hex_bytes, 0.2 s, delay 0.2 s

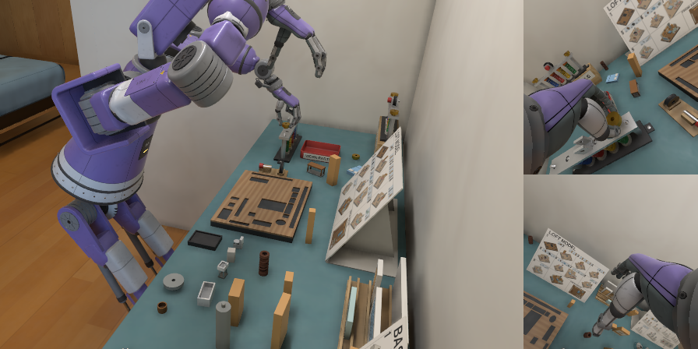R 90 248 998, 0 100 0, 96 0 -27, 96, tips 15 -12 123, 21 106 124, 4 106 125, -13 107 122. L 129 602 1551, 0 100 0, -96 0 27, 23, tips 15 -26 124, 23 -65 125, 6 -63 125, -10 -43 56. Base. Camera 1552, 3 47 88, 100 -6 0

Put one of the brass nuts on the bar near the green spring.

8008008008008008000008008008008008008008008008008008008008117FD868800800800EC68067F47FA80080080080080D800800800800800800800
